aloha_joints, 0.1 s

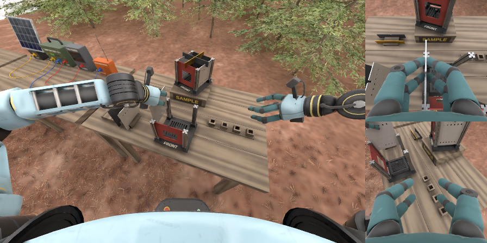R joints 62 104 -64 129 -63 39 -121, 446 -281 256, 54 54 -64, 71 -71 0, 46, tips 19 -31 131, 19 31 131, -19 31 131, -19 -30 131. L joints 92 53 -92 126 -128 65 -27, 523 103 238, 67 -23 -71, -33 -94 -1, 0, tips 18 5 130, 19 -6 130, -19 -6 131, -19 5 130. Torso joints 704. Base. Camera 127 0 595, 60 1 -80, 1 -100 0
[1.612, 0.922, -1.601, 2.201, -2.233, 1.138, -0.476, 0.00, 0.018, 0.005, 0.130, 0.019, -0.006, 0.130, -0.019, -0.006, 0.131, -0.019, 0.005, 0.130, 1.091, 1.815, -1.121, 2.250, -1.097, 0.680, -2.105, 0.41, 0.019, -0.031, 0.131, 0.019, 0.031, 0.131, -0.019, 0.031, 0.131, -0.019, -0.030, 0.131, 0.704, 0.000, 0.000, 0.000]

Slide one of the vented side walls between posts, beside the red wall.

[1.514, 0.913, -1.680, 2.187, -2.403, 1.068, -0.407, 0.00, 0.018, -0.019, 0.115, 0.019, 0.029, 0.102, -0.019, 0.029, 0.102, -0.019, -0.029, 0.104, 1.089, 1.816, -1.124, 2.251, -1.096, 0.676, -2.108, 0.41, 0.019, -0.032, 0.131, 0.019, 0.031, 0.131, -0.019, 0.031, 0.131, -0.019, -0.030, 0.131, 0.705, 0.000, 0.000, 0.000]
